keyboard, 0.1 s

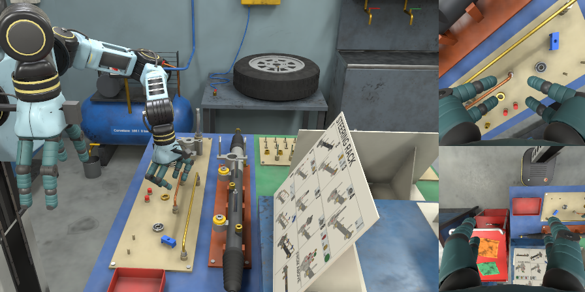R -253 346 548, 0 100 0, 6 0 100, 112, tips 19 -66 131, 19 66 131, -19 66 131, -19 -66 131. L -133 658 989, 11 99 -10, -64 0 -77, 41, tips 19 29 113, 19 -28 113, -19 -29 114, -19 29 114. Base. Camera 757, 0 47 88, 100 0 0

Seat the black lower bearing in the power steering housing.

L> a10 f15 s12 i1 e1 j1 x3 thumb 0 0 1 index 0 0 2 middle 0 -1 3 ring 0 1 3
